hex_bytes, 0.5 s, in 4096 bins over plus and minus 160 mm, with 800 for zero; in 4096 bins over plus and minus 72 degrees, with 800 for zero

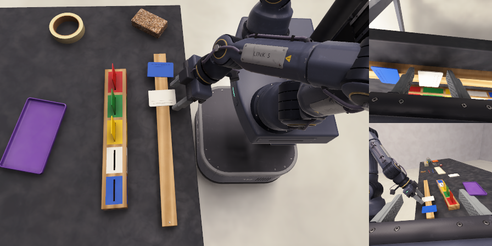R -47 538 684, -2 7 -100, -100 3 2, 110. L 24 727 388, -53 85 -5, 9 0 -100, 62. Camera 764, 6 92 39, 100 -6 0

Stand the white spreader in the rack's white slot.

80080080080080080000080D8098358008008009C0
